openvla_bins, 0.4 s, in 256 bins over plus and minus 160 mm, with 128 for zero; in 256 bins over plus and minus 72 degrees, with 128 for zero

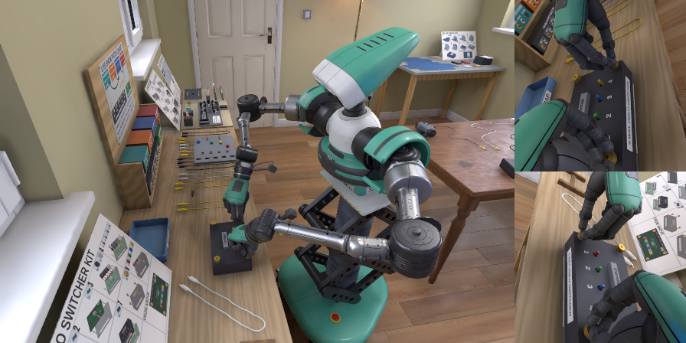R -59 160 1100, 0 85 53, -34 50 -80, 0, tips 15 43 122, 23 54 125, 6 55 123, -10 40 60, -21 40 54. L -30 249 963, -2 85 53, 60 43 -67, 3, tips 15 -37 124, 24 -57 126, 6 -52 123, -10 -40 66, -21 -39 59. Base. Camera 805, 1 -84 -54

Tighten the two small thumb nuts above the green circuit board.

128 129 126 128 195 170 0 128 127 129 128 128 128 128 128 129 127 129 127 128 129 127 127 128 128 127 194 170 25 128 128 128 128 128 128 127 125 128 128 128 128 128 128 128 128 128 128
